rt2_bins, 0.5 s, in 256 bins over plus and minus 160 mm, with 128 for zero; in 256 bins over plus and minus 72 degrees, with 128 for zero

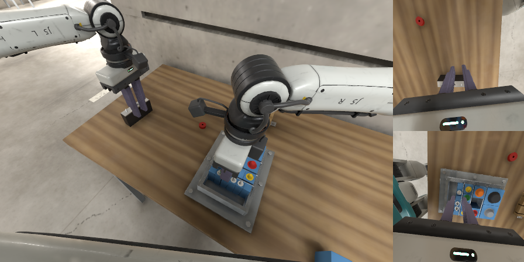R 325 -57 98, 0 0 -100, 91 -40 0, 22. L 509 230 112, 0 0 -100, -92 40 0, 22. Base. Head 5 52. Camera 145 7 482, 62 6 -78, 10 -100 0

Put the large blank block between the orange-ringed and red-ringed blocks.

0 128 128 136 128 128 128 211 128 128 128 128 128 128 211 128 128 128 128 128
